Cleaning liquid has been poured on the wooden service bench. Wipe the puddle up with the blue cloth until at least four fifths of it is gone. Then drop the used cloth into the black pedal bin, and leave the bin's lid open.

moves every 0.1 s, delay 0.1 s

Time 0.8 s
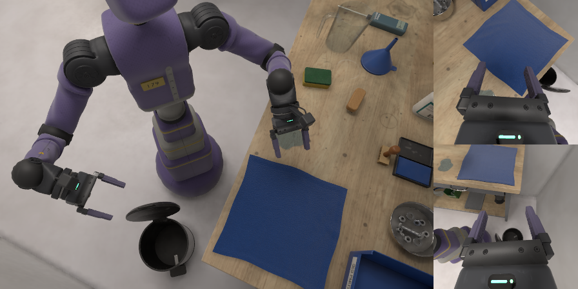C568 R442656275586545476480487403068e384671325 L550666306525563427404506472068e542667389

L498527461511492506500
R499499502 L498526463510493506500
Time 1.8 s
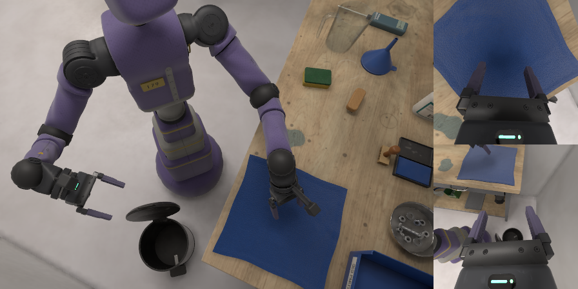C568 R441655275586545476480487403068e383671325 L549689273525584451410500455068e533662352

hold
L500499502500500500500
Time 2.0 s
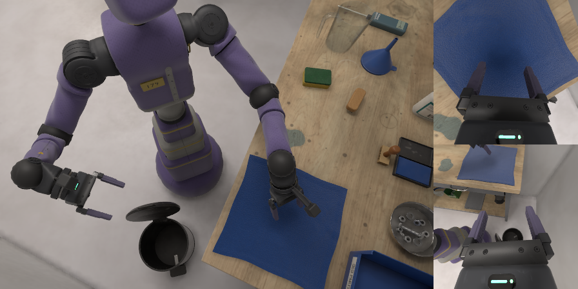C568 R441655275586545476480487403068e383671326 L549689273524584451410500456068e532662352

hold
L500501501
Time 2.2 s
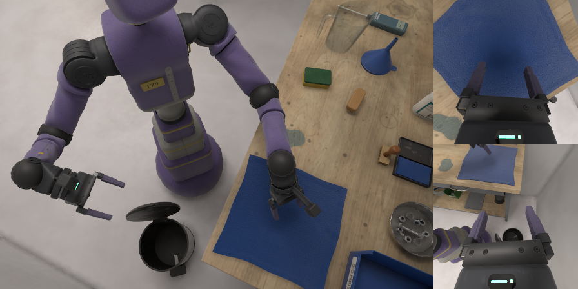C568 R441656275586545476480487403068e383671325 L549689273524584451410500455068e532662352

L501507498
L502514496e498497495
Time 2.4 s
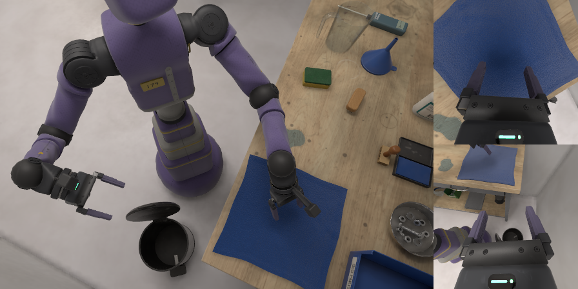C568 R441656275586545476480487403068e383671325 L549690273524584451410500456068e532662351

L503522495e497497493
L504526494e492500491
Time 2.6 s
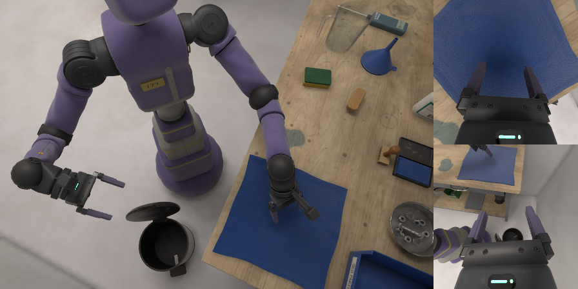C568 R441656275586545476480487403068e383671325 L550694271524584451410500455068e532662351

L503522496
L501516500
